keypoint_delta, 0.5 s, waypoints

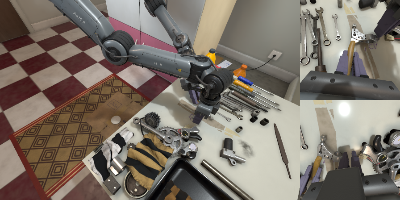R 211 513 313, -4 100 -6, -47 -8 -88, 11. L 240 531 429, 33 71 -62, -89 1 -46, 16. Base. Camera 551, 2 78 63, 100 -2 0

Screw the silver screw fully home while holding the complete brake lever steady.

R490499497502501507498501499 L499500498511499506484500491 B500500500
